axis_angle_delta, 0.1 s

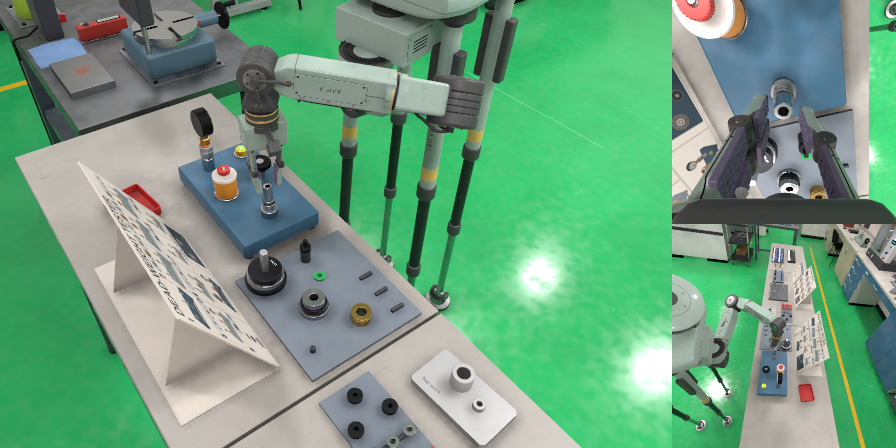R 584 37 143, 0 1 -100, -89 46 0, 31. Base. Camera 1191 740 908, -55 -46 -70, -66 75 2

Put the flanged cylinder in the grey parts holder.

position: 0.0 -0.2 -1.7; rotation: -0.94 0.32 0.10 0.4
base: 0.0 0.0 0.0
